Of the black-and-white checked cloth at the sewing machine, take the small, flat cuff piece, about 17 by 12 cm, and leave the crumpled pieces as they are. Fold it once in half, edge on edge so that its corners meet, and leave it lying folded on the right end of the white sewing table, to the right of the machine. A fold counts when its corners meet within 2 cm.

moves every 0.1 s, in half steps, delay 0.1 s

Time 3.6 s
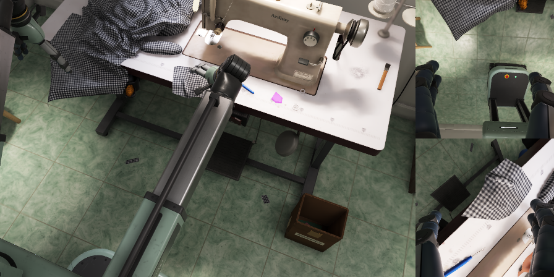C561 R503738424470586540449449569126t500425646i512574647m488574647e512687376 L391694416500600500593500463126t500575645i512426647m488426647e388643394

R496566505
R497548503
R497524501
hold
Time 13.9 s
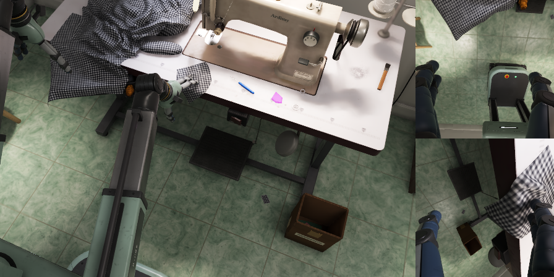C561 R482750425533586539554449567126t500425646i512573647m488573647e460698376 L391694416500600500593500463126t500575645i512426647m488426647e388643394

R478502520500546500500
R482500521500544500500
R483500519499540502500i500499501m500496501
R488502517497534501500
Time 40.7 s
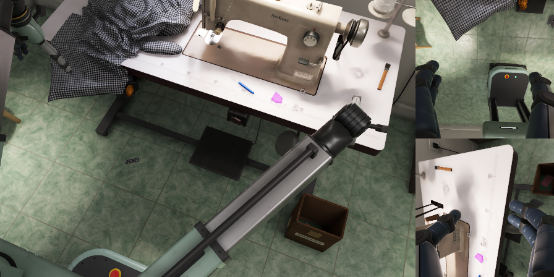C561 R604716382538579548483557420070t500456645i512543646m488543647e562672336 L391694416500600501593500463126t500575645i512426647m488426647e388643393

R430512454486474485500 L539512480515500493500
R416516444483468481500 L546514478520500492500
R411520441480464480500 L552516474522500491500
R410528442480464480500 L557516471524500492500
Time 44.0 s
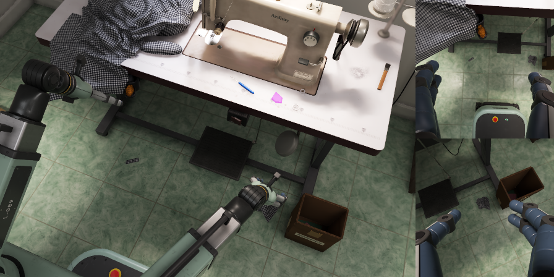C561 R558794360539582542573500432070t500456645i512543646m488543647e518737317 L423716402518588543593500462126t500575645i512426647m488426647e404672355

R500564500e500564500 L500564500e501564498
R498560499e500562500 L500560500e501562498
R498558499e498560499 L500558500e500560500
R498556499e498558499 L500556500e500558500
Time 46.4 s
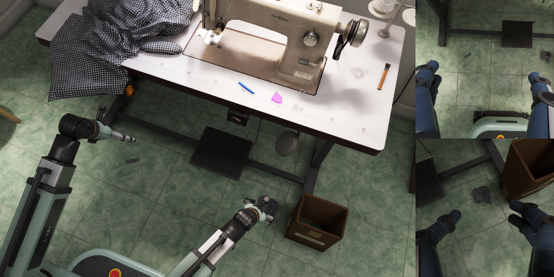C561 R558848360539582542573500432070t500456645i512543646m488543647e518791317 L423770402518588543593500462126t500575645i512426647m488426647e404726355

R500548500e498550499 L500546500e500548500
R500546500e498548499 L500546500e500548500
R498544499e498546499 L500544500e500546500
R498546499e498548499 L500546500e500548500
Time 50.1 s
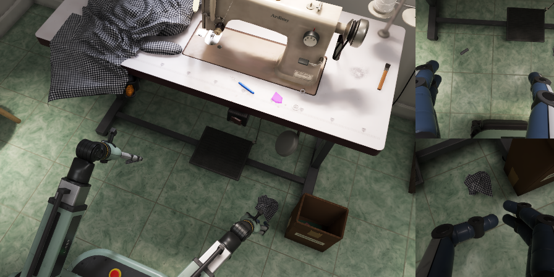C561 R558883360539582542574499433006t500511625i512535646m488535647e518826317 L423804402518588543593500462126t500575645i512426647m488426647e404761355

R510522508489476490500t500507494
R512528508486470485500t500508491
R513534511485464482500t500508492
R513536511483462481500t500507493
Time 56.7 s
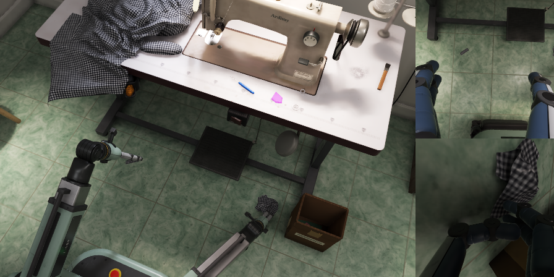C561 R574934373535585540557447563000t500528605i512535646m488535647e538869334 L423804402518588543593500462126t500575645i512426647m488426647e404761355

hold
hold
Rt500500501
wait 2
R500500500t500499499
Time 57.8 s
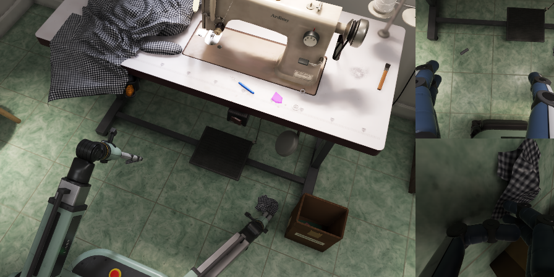C561 R574934373535585540557447563000t500528605i512535646m488535647e538870334 L423804402518588543593500462126t500575645i512426647m488426647e404761355

hold
R500500500t500500499
Rt500500498
R500502500t500500499
hold
Rt500500501
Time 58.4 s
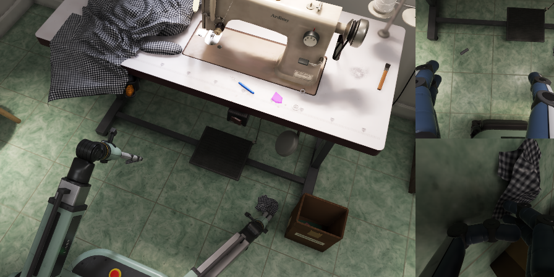C561 R574935373535585540557447563000t500528604i512535646m488535647e538870334 L423804402518588543593500462126t500575645i512426647m488426647e404761355

Rt500500501
hold
Rt500500499
hold
Rt500500499
Rt500500501
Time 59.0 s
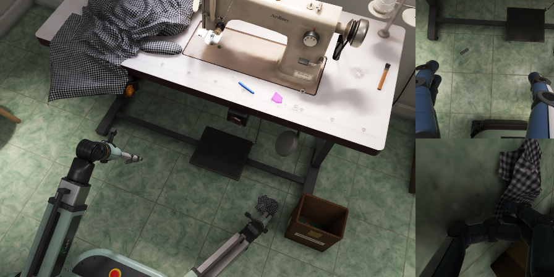C561 R574935373535585540557447563000t500528604i512535646m488535647e538870334 L423804402518588543593500462126t500575645i512426647m488426647e404761355

R500500500
R500502500
Rt500500501
Rt500500499
hold
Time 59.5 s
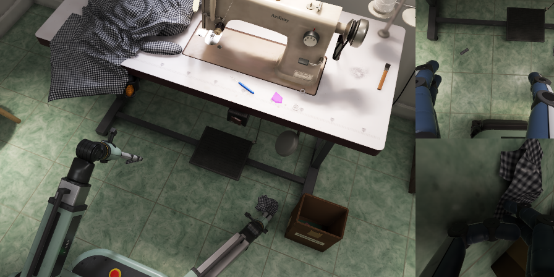C561 R574935373535585540557447563000t500528604i512535646m488535647e538870334 L423804402518588543593500462126t500575645i512426647m488426647e404761355

Rt500500499
Rt500500501
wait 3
R500500500t500500499
R500502500
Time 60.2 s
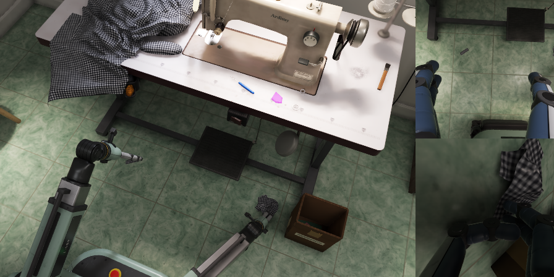C561 R574935373535585540557447563000t500528605i512535646m488535647e538870334 L423804402518588543593500462126t500575645i512426647m488426647e404761355

hold
Rt500500501
hold
hold
hold
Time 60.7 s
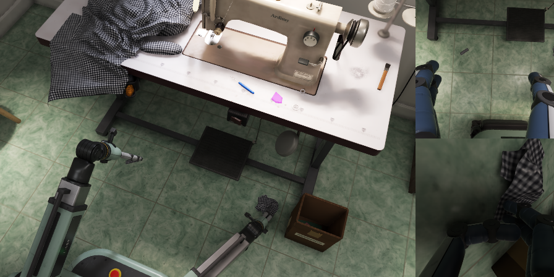C561 R574936373535585540557447563000t500528605i512535646m488535647e538871334 L423804402518588543593500462126t500575645i512426647m488426647e404761355

R500500500t500500499
R500502500
hold
hold
R500502500t500500501
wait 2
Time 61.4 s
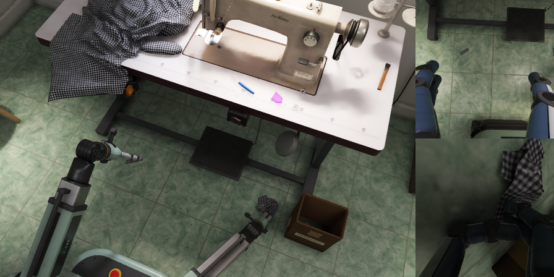C561 R574936373535585540557447563000t500528604i512535646m488535647e538871334 L423804402518588543593500462126t500575645i512426647m488426647e404761355

Rt500500499
R500502500
hold
Rt500500501
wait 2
R498504499
R489502494497498501500t500500499
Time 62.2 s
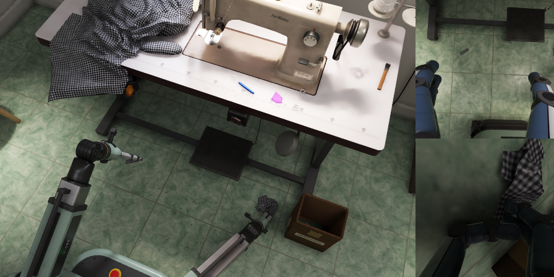C561 R574936373535585540557447563000t500528605i512535646m488535647e538871334 L423804402518588543593500462126t500575645i512426647m488426647e404761355

R477502487497496501500
R462502480497494501500
R449502476497492501500t500500501
R441502470497492501500
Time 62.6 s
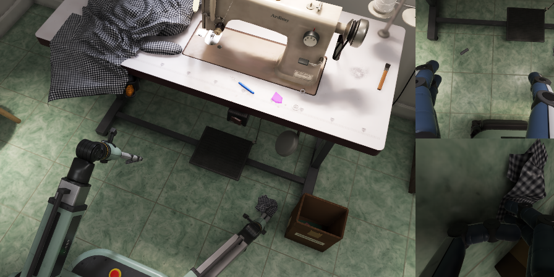C561 R570936371534585540556447564000t500528604i512536647m488537647e534871331 L423804402518588543593500462126t500575645i512426647m488426647e404761355

R437500469497490501500
R436500466497490503500
R436502466497490503500t500500498
R436502466497490503500
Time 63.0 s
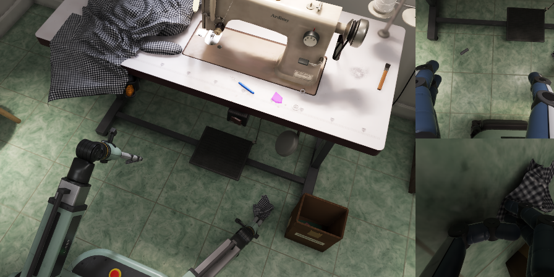C561 R560936366532586541552448568000t500528605i512537647m488537647e525870325 L423804402518588543593500462126t500575645i512426647m488426647e404761355

R434500466497490503500
R434500466497490503500
R434500466497490503500t500500501
R441500470497492501500t500500502
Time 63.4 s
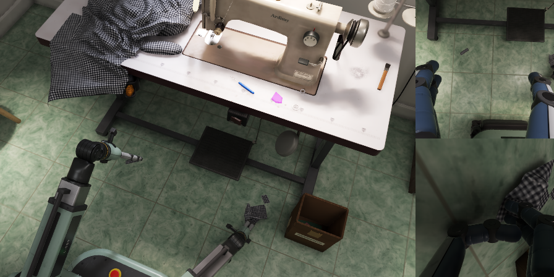C561 R551936361529586541550449571000t500528603i512537647m488537647e519869321 L423804402518588543593500462126t500575645i512426647m488426647e404761355

R460502481497494501500
R480502491
Rt500500499
R496502499
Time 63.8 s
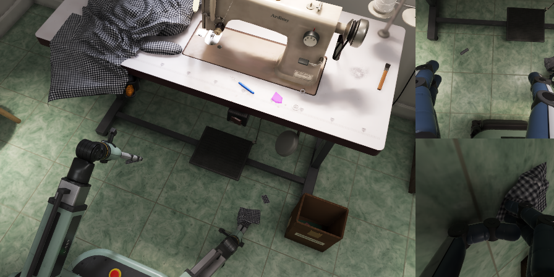C561 R543936358527587542547450573000t500528605i512537647m488537647e513868317 L423804402518588543593500462126t500575645i512426647m488426647e404761355

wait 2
Rt500500501
R494502498497504501500
R488502498497512501500
R480500497497522501500t500500499
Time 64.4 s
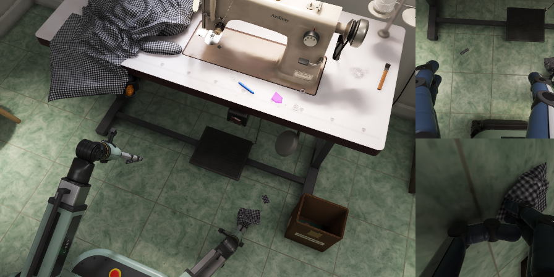C561 R543936357528587541548450572000t500528605i512537647m488537647e512868317 L423804402518588543593500462126t500575645i512426647m488426647e404761355

R472500496499532502500
R465500496499538502500
R461502497499542502500
R459500496497544501500t500500501
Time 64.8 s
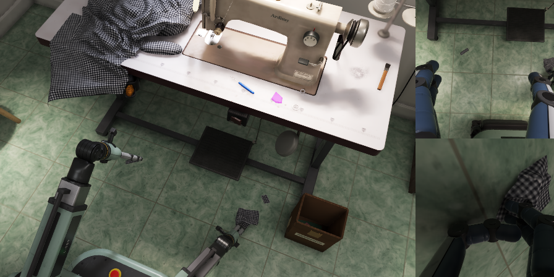C561 R538936357534587535561451563000t500528603i512537647m488537647e505867319 L423804402518588543593500462126t500575645i512426647m488426647e404761355

R457500495498544499500t500500502
R457500495498546499500
R457500495500546500500
R458500493500544500500t500500498
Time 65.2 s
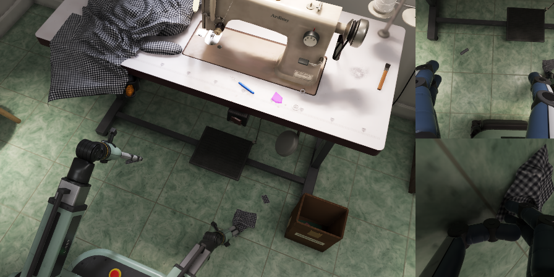C561 R531936356542587525575451545000t500528605i512537647m488537647e495867324 L423804402518588543593500462126t500575645i512426647m488426647e404761355

R458500493500542500500
R462500495498538499500
R470500496498532499500t500499500
R480500497499522502500t500500501
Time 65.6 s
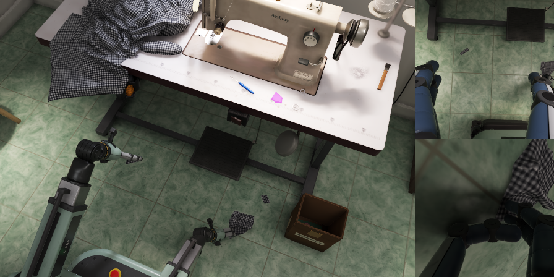C561 R525936355547587515583451526000t500528603i512537647m488537647e488867328 L423804402518588543593500462126t500575645i512426647m488426647e404761355

R488500498499512502500t500500502
hold
hold
Rt500500499
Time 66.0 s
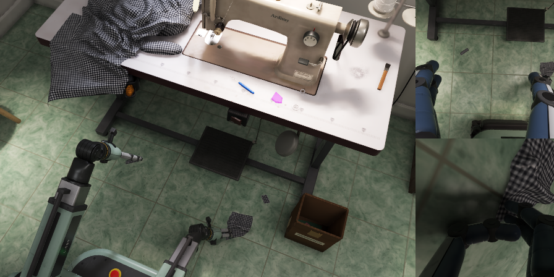C561 R523935354548587511585451520000t500528605i512537647m488537647e486867329 L423804402518588543593500462126t500575645i512426647m488426647e404761355

R500500500500500500500t500500498
Rt500500499
hold
R500496500t500488519i500490500m500489500
R500484500t500450540i500499500m500499500
R499468502t500442537i500501500m500501500
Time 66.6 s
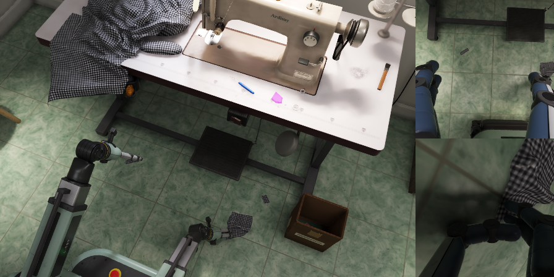C561 R523935354548587511585451520000t500523614i512534647m488534647e486866329 L423804402518588543593500462126t500575645i512426647m488426647e404761355

R502452505497494503500t500450523i500505500m500505500
R504450506495486507500t500462511
R511456510492474510500t500466504
R516464514490466511500t500472500
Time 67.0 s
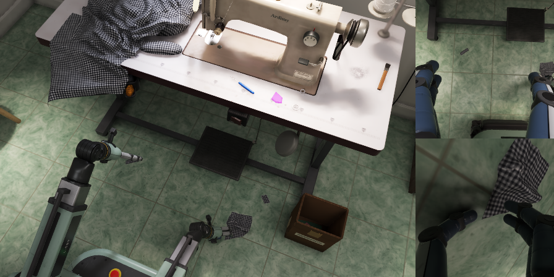C561 R523928355545589512585453525049t500470645i512537647m488537647e488858329 L423804402518588543593500462126t500575645i512426647m488426647e404761355

R519472517489462513500t500482497i500501500
R519474519488462515500t500501500
R519476519488460515500t500510501
R519476519488460515500t500511502
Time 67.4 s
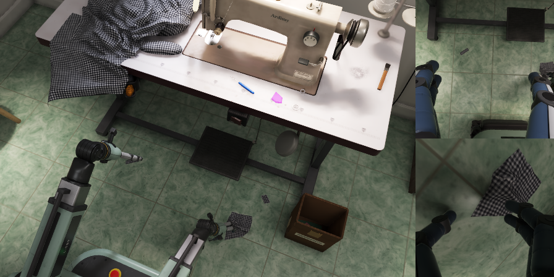C561 R526923358535593514581462546069t500452644i512538647m488537647e496853330 L423804402518588543593500462126t500575645i512426647m488426647e404761355

R519478519488460515500
R519478519488460515500
R519478519488460515500
R519476519486460514500
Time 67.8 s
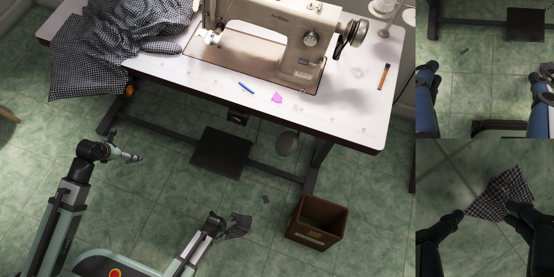C561 R529920361523596514570473566060t500460646i512538647m488537647e504849334 L423804402518588543593500462126t500575645i512426647m488426647e404761355

R519478519486462514500
R518478521488462515500
R519478519488462515500
R518478521488462515500
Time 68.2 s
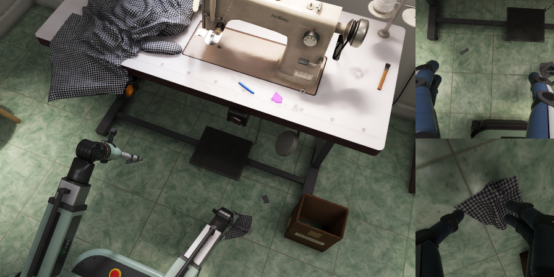C561 R532916364512599511555484582060t500460646i512538647m488537647e513845339 L423804402518588543593500462126t500575645i512426647m488426647e404761355

R517480519489466513500
R514484515492472510500
R508490507495482507500
R503494503
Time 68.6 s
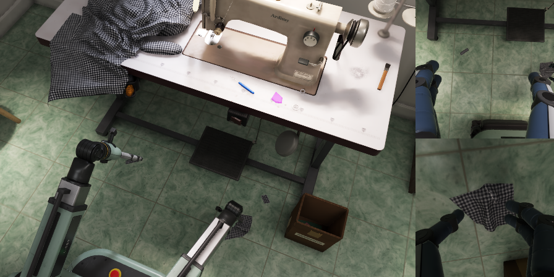C561 R534913367503600507539492592060t500460646i512538647m488537647e519843344 L423804402518588543593500462126t500575645i512426647m488426647e404761355

hold
hold
hold
R506506500498498499500t500512500i500488500m500488500
R511512498
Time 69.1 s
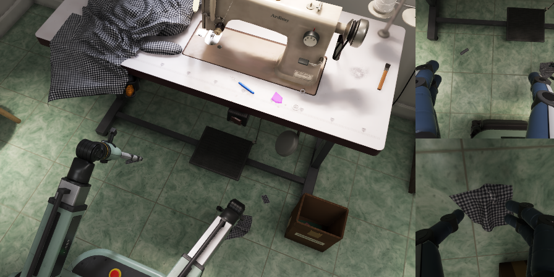C561 R534913367502600507537493593059t500461646i512538647m488537647e520843344 L423804402518588543593500462126t500575645i512426647m488426647e404761355

R518520496496496501500t500512500i500488500m500487500
R521524495496494501500t500503499i500498499m500497499
R523528495495494502500t500507498i500494499m500494498
R525532494495494502500t500503499i500498499m500497499
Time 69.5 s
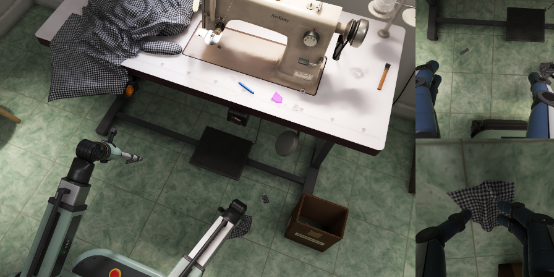C561 R537916367502600504535495594036t500473645i512526646m488525647e523847345 L423804402518588543593500462126t500575645i512426647m488426647e404761355

R527536495493492502500t500507499i500494499m500494499
R527538495494492500500t500510497i500493498m500492498
R522536497496494501500t500500501i500500501m500500501
R516534497497496501500t500503500i500497500m500497500
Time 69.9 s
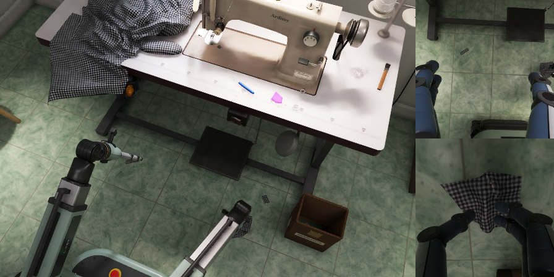C561 R542923366500600501531499595020t500482643i512520645m488518645e528852347 L423804402518588543593500462126t500575645i512426647m488426647e404761355

R510530497t500495502i500502501m500504501
R507528498i500501501m500503501
R504522499
R502516501
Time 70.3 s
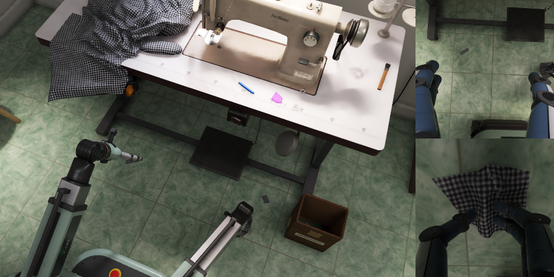C561 R543928365500600500529500596026t500478645i512521646m488521646e530857347 L423804402518588543593500462126t500575645i512426647m488426647e404761355

R500510500
hold
hold
hold
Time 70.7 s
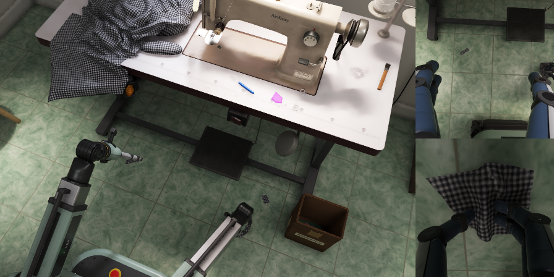C561 R544930365500600500529500596028t500477645i512522647m488522647e530858348 L423804402518588543593500462126t500575645i512426647m488426647e404761355

hold
R501502503
R501504503
R501504503
hold
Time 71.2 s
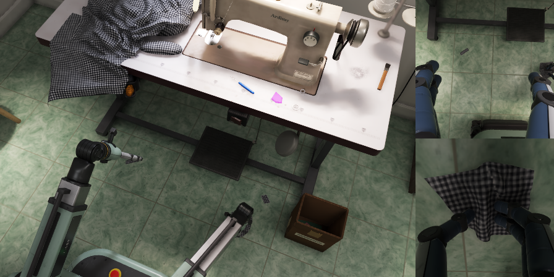C561 R544931366500600500529500596027t500477645i512521646m488521646e530859348 L423804402518588543593500462126t500575645i512426647m488426647e404761355

R500502500
Ri500501500
R500504500
Ri500502500m500502500
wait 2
Rt500504501i500496501m500497501
hold
Rt500505500m500496500
Rt500506500i500494500m500494500
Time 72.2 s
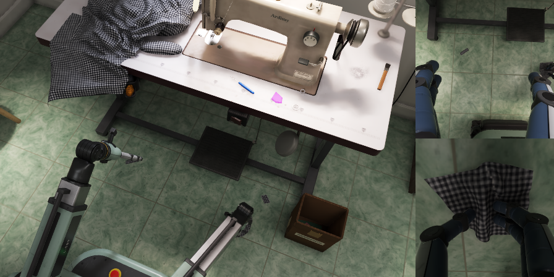C561 R544930366500600500529500596023t500479646i512519647m488519647e530859348 L423804402518588543593500462126t500575645i512426647m488426647e404761355

Rt500507500i500494500m500494500
Rt500506500i500494500m500495500
R498504499t500507500i500494500m500494500
Rt500507500i500494500m500494500
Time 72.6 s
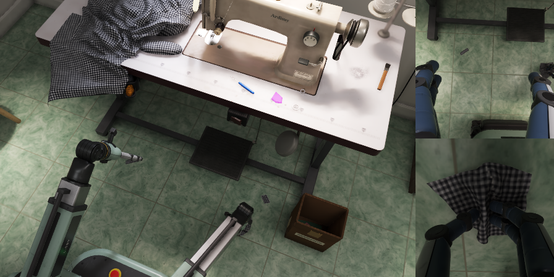C561 R544930366500600500529500596011t500485646i512514647m488513647e530859348 L423804402518588543593500462126t500575645i512426647m488426647e404761355

R500502500t500507500i500494500m500495500
Rt500502499i500494499m500494499
R500504500i500494499m500494500
Ri500494500m500495500
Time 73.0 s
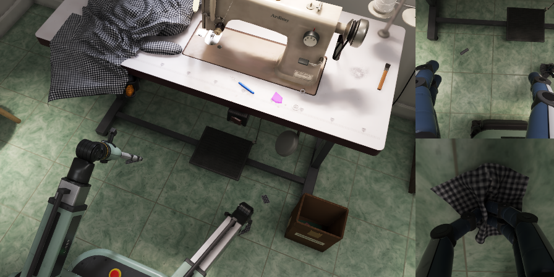C561 R544930366500600500529500596000t500489646i512507647m488506647e530859348 L423804402518588543593500462126t500575645i512426647m488426647e404761355

Ri500495500m500495500
Ri500495500m500495500
Rt500504499i500497499m500497499
Rt500511496i500493497m500494497
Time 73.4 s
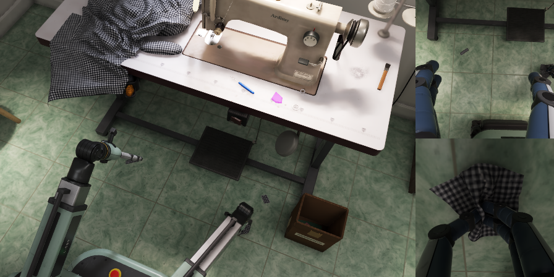C561 R544930366500600500529500596000t500488646i512503647m488502647e530859348 L423804402518588543593500462126t500575645i512426647m488426647e404761355

Rt500516493i500490494m500490494
R500504500t500516492i500489494m500489494
R500504500
Rt500515493
hold
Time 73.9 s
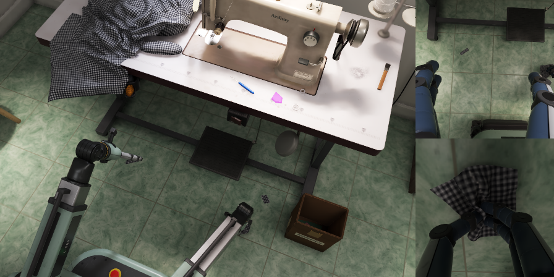C561 R544931366500600500529500596000t500490645i512502646m488502646e530859348 L423804402518588543593500462126t500575645i512426647m488426647e404761355

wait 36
R500488500
R500474500
R500454500
R502436501
R504416501505504498500
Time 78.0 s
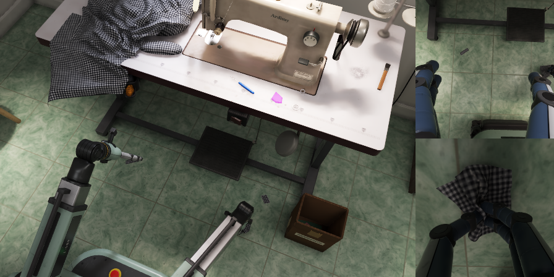C561 R544925366500600500529500596000t500491645i512502646m488502646e530853348 L423804402518588543593500462126t500575645i512426647m488426647e404761355

R508400501513508494500
R512388502520512492500
R516384502525514490500
R518382502527516490500
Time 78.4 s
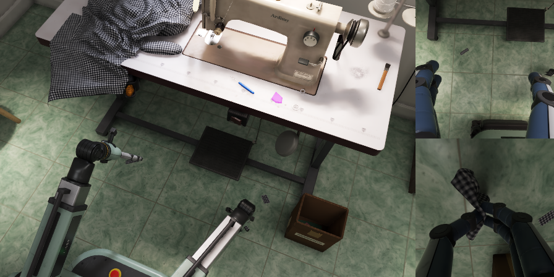C561 R546907366504599509535490593000t500491645i512502646m488502646e528838342 L423804402518588543593500462126t500575645i512426647m488426647e404761355

R518380502527516490500
R518380504525514490500
R516380502523514489500
R516380502521514488500
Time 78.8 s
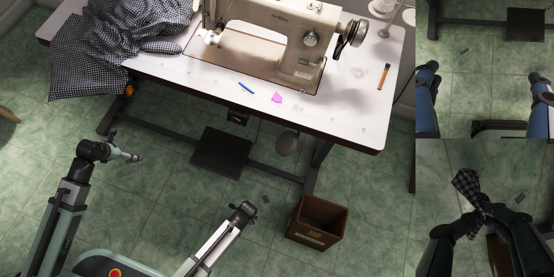C561 R549887367512597523542474587000t500491645i512502646m488502646e526822334 L423804402518588543593500462126t500575645i512426647m488426647e404761355

R516380502521514488500
R516382502521512488500
R516386502521512488500
R515394501519512490500
